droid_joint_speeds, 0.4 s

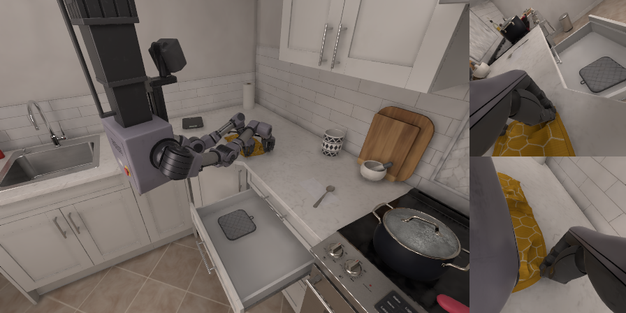R joints 58 -18 43 -1 -66 -14, 736 -39 306, 0 0 -100, 90 44 0, 0, tips 14 40 125, 20 47 125, 5 51 126, -11 47 122, -28 48 109. L joints 51 -18 61 27 -107 -73, 604 7 306, 1 0 -100, 11 99 0, 0, tips 14 -41 125, 20 -48 125, 5 -49 126, -11 -47 122, -28 -48 110. Torso joints 502. Base. Camera -233 -851 1052, 55 64 -53, 75 -67 -3

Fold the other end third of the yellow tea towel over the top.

[0.05, 0.00, -0.02, 0.03, -0.04, -0.02, 1.00, 0.000, 0.000, 0.000, 0.000, 0.000, 0.000, 0.000, 0.000, 0.000, 0.000, 0.000, 0.000, 0.000, 0.000, 0.000, 0.02, 0.01, 0.05, 0.01, -0.03, 0.05, 1.00, 0.000, 0.000, 0.000, 0.000, 0.000, 0.000, 0.000, 0.000, 0.000, 0.000, 0.000, 0.000, 0.000, 0.000, 0.000, 0.000, 0.000, 0.000, 0.000]
